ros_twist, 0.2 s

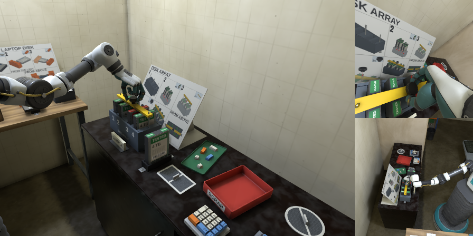R 647 -403 197, 0 0 -100, 32 -95 0, 35, tips 15 22 125, 24 72 125, 6 72 125, -10 40 66, -21 39 59. Base. Camera -205 -880 638, 84 26 -48, 32 -94 6

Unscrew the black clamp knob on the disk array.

twist: {linear: {x: -0.001, y: -0.007, z: -0.001}, angular: {x: -0.03, y: -0.01, z: 0.65}}
gripper: {position: 0.032}
thumb: {thumb_x: 0.000, thumb_y: 0.000, thumb_z: 0.000}
index: {index_x: 0.001, index_y: 0.005, index_z: 0.001}
middle: {middle_x: 0.000, middle_y: 0.003, middle_z: 0.000}
ring: {ring_x: 0.000, ring_y: 0.000, ring_z: 0.000}
little: {little_x: 0.000, little_y: 0.000, little_z: 0.000}
cmd_vel: {linear: {x: 0.000, y: 0.000}, angular: {z: 0.00}}
